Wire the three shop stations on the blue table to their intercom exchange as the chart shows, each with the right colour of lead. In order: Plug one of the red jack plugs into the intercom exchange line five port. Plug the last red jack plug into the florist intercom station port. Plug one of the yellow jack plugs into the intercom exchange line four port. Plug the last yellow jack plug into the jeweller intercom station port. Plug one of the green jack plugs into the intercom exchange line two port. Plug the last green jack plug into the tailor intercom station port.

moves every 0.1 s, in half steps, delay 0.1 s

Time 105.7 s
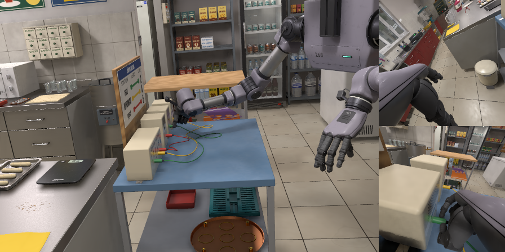C517 R470637689456590504520506598003t511534607i522558611m505546562r488543556l472540551e568592671 L592602476500600500587500549096t515512623i526395624m505394625r484394622l460398603e689578472

R539444499t502491501i501509499m500499505r500498505l500499504
R555446498t503490501i501511499m500498507r500497506l501497505
R567456494m500498507r500498508l501498506
R564470493t502498501m500499507r500499506l500499505
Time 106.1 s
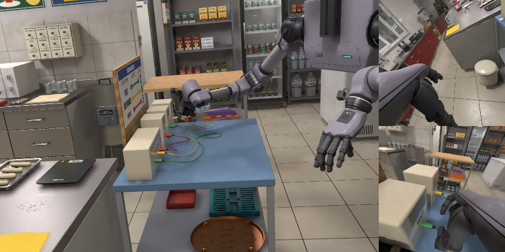C517 R479626689455589504520506598017t514524608i523568609m505544568r489540561l473538555e573587683 L591602476500600500587500549096t515512623i526395624m505394625r484394622l460398603e689578472

R550482494
R526492496l500500502
R509498499m500500501r500500501
Rm500500501
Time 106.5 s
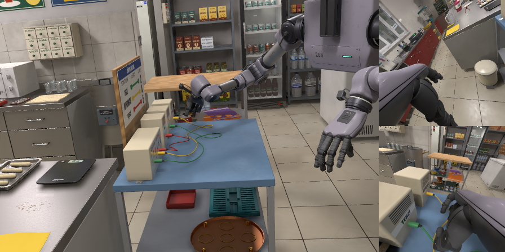C517 R488623688455589504520506598018t515523608i523570609m505543573r489540565l473538559e578579695 L592602476500600500587500549096t515512623i526395624m505394625r484394622l460398603e689578472

hold
hold
R514494485500494500500t500496500i500504500
R530488466500488500500t501492500i501507500
R548482446500482500500t501491501i501508501
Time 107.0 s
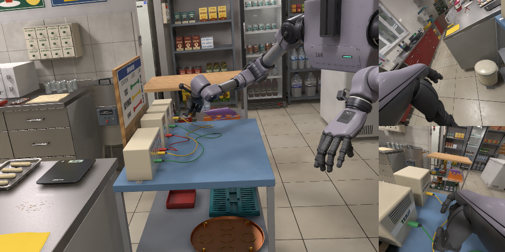C517 R488623687455589503519506598019t515523608i523571609m505543574r489540566l473538559e579578696 L592602476500600500587500549096t515512623i526395624m505394625r484394622l460398603e689578472

R557480435499478498500t500494501
R564476425499474498500i500502501
R566476423499472498500
R562478426500474500500
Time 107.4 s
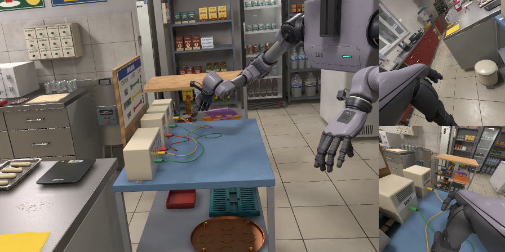C517 R499618674456590497504505600031t515514609i524578610m505543574r489540566l473538559e584574701 L592602476500600500587500549096t515512623i526395624m505394625r484394622l460398603e689578472

R557480432500476500500
R545484446499482498500
R530488463499488498500
R514494482500494500500
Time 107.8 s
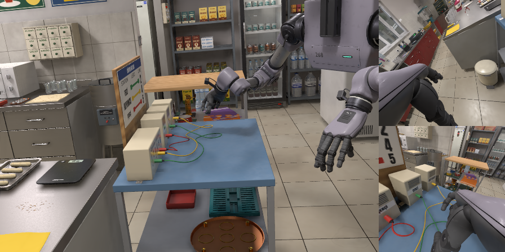C517 R511614661457590490488505599032t515514609i524578611m505543574r489540566l473538559e593583696 L592602476500600500587500549096t515512623i526395624m505394625r484394622l460398603e689578472

hold
hold
hold
hold
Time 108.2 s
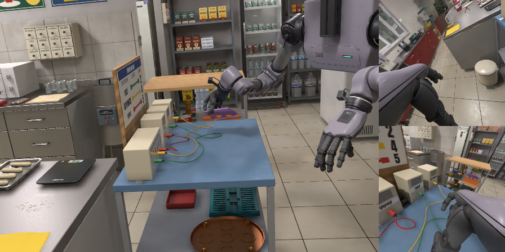C517 R513613658457590489485505599032t515514609i524578611m505543574r489540566l473538559e596587693 L592602476500600500587500549096t515512623i526395624m505394625r484394622l460398603e689578472

hold
hold
hold
hold
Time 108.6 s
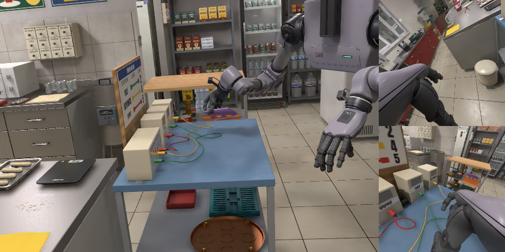C517 R513613658457590489485505599032t515514609i524578611m505543574r489540566l473538559e595587693 L592602476500600500587500549096t515512623i526395624m505394625r484394622l460398603e689578472

hold
hold
hold
hold
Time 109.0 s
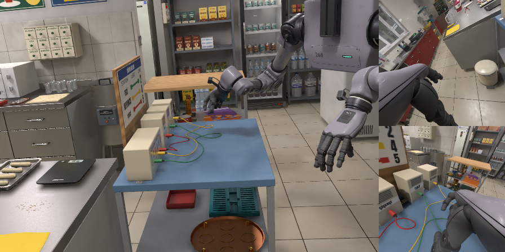C517 R513613658457590489485505599032t515514609i524578611m505543574r489540566l473538559e595587693 L592602476500600500587500549096t515512623i526395624m505394625r484394622l460398603e689578472

done
